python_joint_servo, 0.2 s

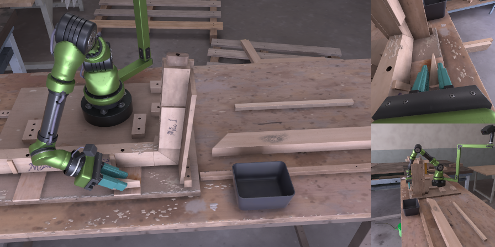R joints 38 43 -28 121 45 93 -13, 285 -186 29, 57 58 -59, 71 -70 0, 25. Camera 838 -536 834, -49 54 -68, 75 66 -1
arm.servo_j([0.663, 0.757, -0.493, 2.105, 0.779, 1.619, -0.230])
arm.gripper.move(0.025)

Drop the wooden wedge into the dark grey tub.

arm.servo_j([0.653, 0.711, -0.507, 2.104, 0.746, 1.634, -0.192])
arm.gripper.move(0.000)
